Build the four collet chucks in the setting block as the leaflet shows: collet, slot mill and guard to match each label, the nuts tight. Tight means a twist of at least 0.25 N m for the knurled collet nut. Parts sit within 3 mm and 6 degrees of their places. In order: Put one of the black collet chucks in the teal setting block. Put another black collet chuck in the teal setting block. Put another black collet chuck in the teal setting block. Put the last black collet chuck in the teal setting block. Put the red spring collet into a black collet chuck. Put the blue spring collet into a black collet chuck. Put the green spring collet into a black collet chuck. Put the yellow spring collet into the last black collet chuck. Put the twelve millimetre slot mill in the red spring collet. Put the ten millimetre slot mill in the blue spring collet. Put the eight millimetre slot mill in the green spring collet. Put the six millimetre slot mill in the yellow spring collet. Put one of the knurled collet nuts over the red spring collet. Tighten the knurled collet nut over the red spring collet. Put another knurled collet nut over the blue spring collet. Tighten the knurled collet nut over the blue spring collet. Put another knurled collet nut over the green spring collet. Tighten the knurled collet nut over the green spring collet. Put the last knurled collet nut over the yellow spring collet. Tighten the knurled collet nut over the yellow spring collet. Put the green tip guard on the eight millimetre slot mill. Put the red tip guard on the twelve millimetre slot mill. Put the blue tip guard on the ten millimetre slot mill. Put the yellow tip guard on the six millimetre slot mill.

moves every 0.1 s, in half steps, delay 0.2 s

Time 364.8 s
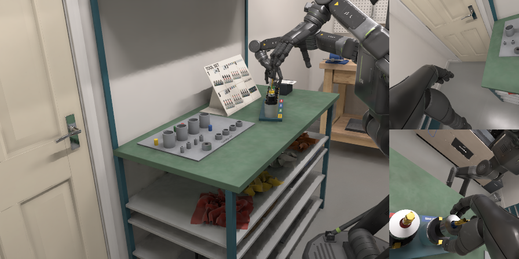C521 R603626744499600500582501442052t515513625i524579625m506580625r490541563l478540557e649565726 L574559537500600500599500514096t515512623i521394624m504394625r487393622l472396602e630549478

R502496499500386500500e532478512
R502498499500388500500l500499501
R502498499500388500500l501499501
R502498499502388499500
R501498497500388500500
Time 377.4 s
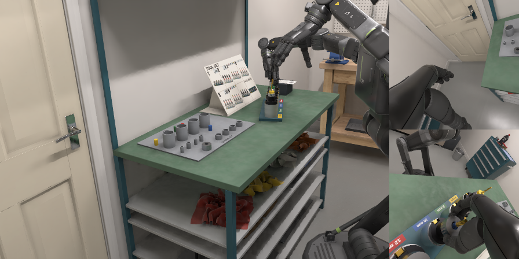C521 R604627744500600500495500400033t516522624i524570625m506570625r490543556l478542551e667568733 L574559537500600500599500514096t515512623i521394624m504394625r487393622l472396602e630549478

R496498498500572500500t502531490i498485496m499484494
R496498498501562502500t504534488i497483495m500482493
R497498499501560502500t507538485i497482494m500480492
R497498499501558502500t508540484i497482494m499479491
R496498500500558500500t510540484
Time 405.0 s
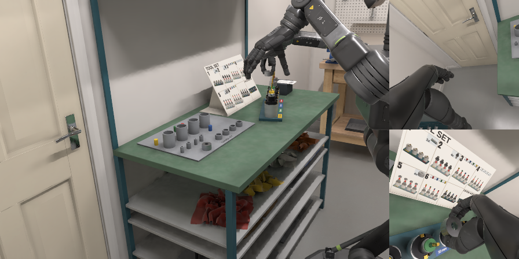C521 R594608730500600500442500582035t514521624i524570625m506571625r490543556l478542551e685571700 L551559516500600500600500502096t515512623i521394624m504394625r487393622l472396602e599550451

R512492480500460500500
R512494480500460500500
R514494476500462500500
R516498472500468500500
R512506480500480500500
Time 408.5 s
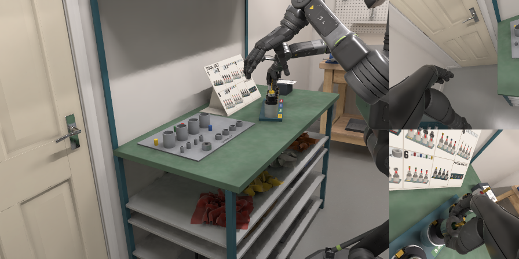C521 R598625722498600500497500600035t514521624i524570625m507572625r490543556l478542551e681571700 L551559516500600500600500502096t515512623i521394624m504394625r487393622l472396602e599550451

R500500497499614498500
R500500497499614498500
R499500496499612498500e415496476
R499500496499614498500
R499500496500612500500e429508475
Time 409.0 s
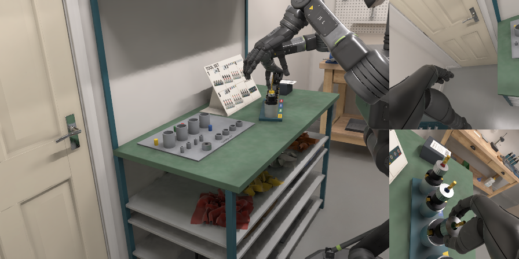C521 R598625723500600500586500551035t516521624i524570625m507571625r490543556l478542551e652564696 L551559516500600500600500502096t515512623i521394624m504394625r487393622l472396602e599549451

R499502496500612500500e432504472
R499502496498612501500e432494469
R500502497498614501500e437496469
R500500497498612501500e452508475
R498500497501610502500
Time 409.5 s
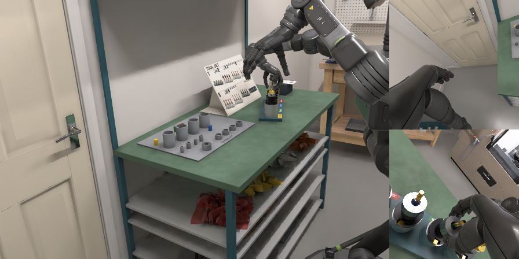C521 R598625722500600500591500458035t517521624i524570625m507571625r490543556l478542551e636564689 L551559516500600500600500502096t515512623i521394624m504394625r487393622l472396602e599550451

R498500497501608502500t499514498
R499502498498610501500
R500502500498612501500e585508542
R499502498498612501500e618506552
R499500498500612503500
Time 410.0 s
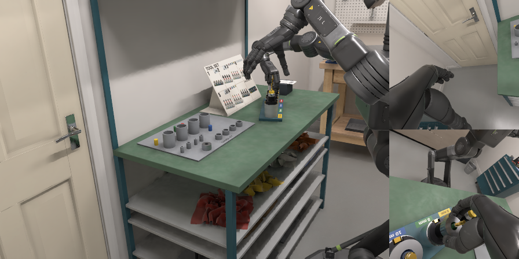C521 R598626722501600500528500404035t516520625i524570625m507571625r490543556l478542551e637567690 L551559516500600500600500502096t515512623i521394624m504394625r487393622l472396602e599550451

R497500500500612503500
R499502498500614503500t502515497i498494499
R499502498500612503500
R499500498500584503500
R499500498500540503500
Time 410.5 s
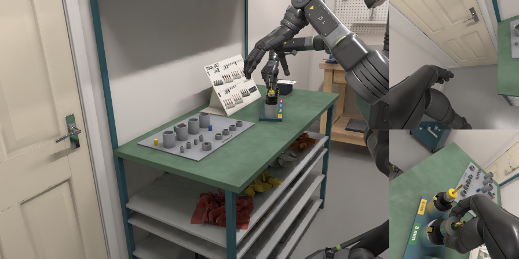C521 R598625722501600500437501422035t514520625i523569625m507571625r490543556l478542551e668568699 L551559516500600500600500502096t515512623i521394624m504394625r487393622l472396602e599550451

hold
hold
hold
R499500498501494502500t502510498i500496499m500496499
R499502498501482502500t500502500i500499500m500499500
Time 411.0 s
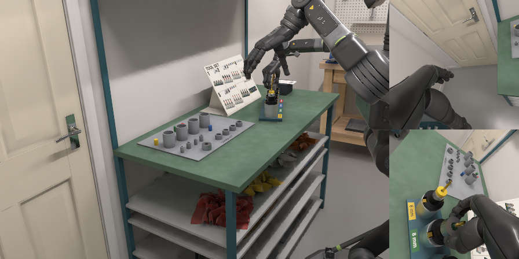C521 R598625722500600500418500442035t514520624i523570625m507571625r490543556l478542551e681571700 L551559516500600500600500502096t515512623i521394624m504394625r487393622l472396602e599550451

R499502498500446500500t500499500i500501500m500501500
R499502498502410499500t499499500i500501500m500502500
R497498500500390500500t499498500i500502500m500502500
R496498498500386500500t499498500i500502500m500502500
R498496497500384500500t500494500i500507500m500507500r500499502l500499501
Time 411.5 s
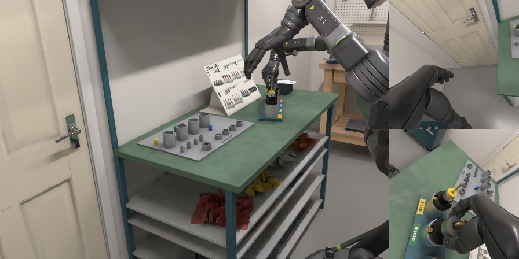C521 R598626722500600500458500409039t515518625i523572625m507573625r490543556l478542551e664568699 L551559516500600500600500502096t515512623i521394624m504394625r487393622l472396602e599550451

R499496496500388500500t500495500m500506500r500496504l500499503
R501496494500412500500t501497500r500499505l500499503e402502457 Le500500500
R502498496500438500500r500499503l501499505e431488465 Le500500500
R502494499502456499500r500501504l500500503
R504494499502460499500l500500503e474484483 Le502500499
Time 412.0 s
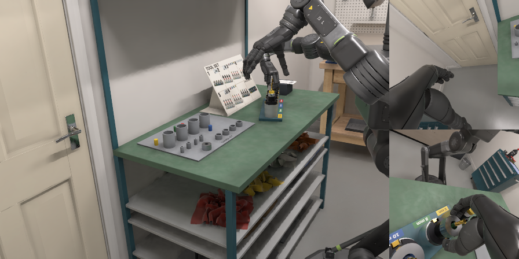C521 R598626722500600499534500406051t515513625i523579625m507580625r490541560l478540554e639570691 L551559516500600500600500502096t515512623i521394624m504394625r487393622l472396602e599550451

R503496498503460500500r500501503
R502498499501446502500t500501500r500500502
R502498499500420500500l501500501e496482495
R502498499499398498500r500499501e511480504
R502496499499390498500r500499501e534480517
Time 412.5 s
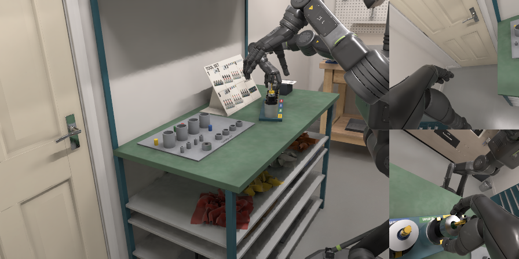C521 R598626722499600500575500434051t515514625i523579625m507580625r490541565l478540558e633564687 L551559516500600500600500502096t515512623i521394624m504394625r487393622l472396602e599550451

R500494500501386502500l500499501
R502498499503386500500
R502496499501388502500e564482526
R502496499500388500500
R502498499500388500500e583512531
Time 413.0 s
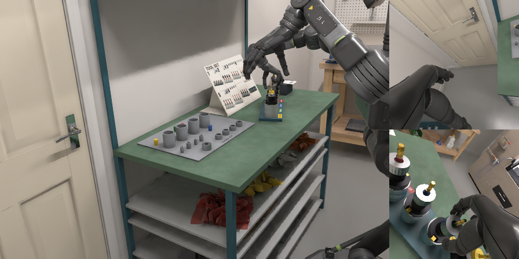C521 R598626722500600500599500516051t515514625i523579625m507580625r490540566l479539559e641558691 L551559516500600500600500502096t515512623i521394624m504394625r487393622l472396602e599549451

R500500497502388499500e590528530
R500498497501386502500
R502496499501386502500e607544522
R502498499500386500500
R502498499500388500500
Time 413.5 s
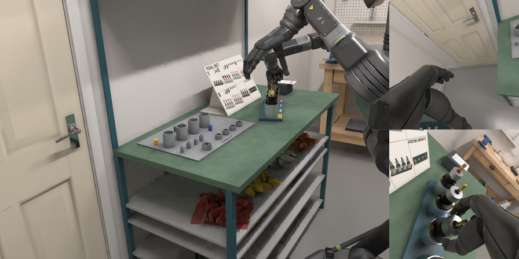C521 R598626722500600499541501591051t515514625i523579625m507580625r490540566l478539559e662562698 L551559516500600500600500502096t515512623i521394624m504394625r487393622l472396602e599549451

R502496499501388502500
R502498499501386502500
R503500500500390500500
R500500500498398501500
R500500500498410501500
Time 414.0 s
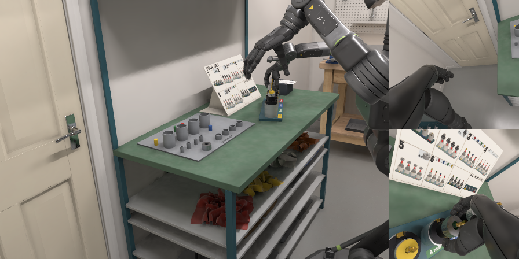C521 R598625722500600500446500584051t515514625i523579625m507580625r490540566l478539559e689575699 L551559516500600500600500502096t515512623i521394624m504394625r487393622l472396602e599549451

R498498501500442503500
hold
R499498498498496501500
hold
R499498498500500500500
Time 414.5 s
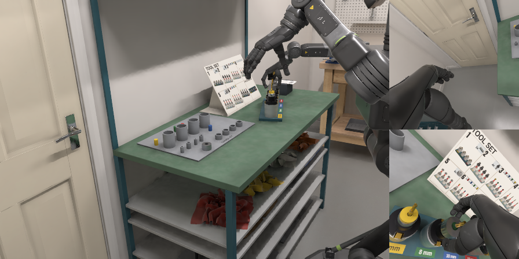C521 R598625722500600500411500546051t515514625i523579625m507580625r490540566l478539559e697579697 L551559516500600500600500502096t515512623i521394624m504394625r487393622l472396602e599549451

hold
Rt500505500i500495500m500495500
hold
Rt500505500i500495500m500495500
Rt500505500i500495500m500495500
Ri500495500m500495500
Rt500499500i500495500m500495500
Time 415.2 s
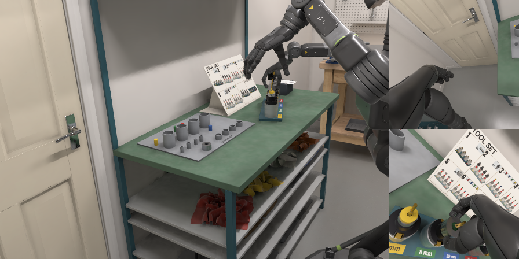C521 R598625722499600500411500546041t515518625i523574625m507575625r490540566l478539559e697579697 L551559516500600500600500502096t515512623i521394624m504394625r487393622l472396602e599549451

Rt500501499i501500500m500499499
Rt500508499i500499500m499497499
Rt501514498i499496499m499495498r500500497l501500497
R502498499t501517497i499494499m500493498
R500498500500520500500t501515497m500492498r500500497
R499500498499556498500t501515497i499492499m500491498r500500497l501500498
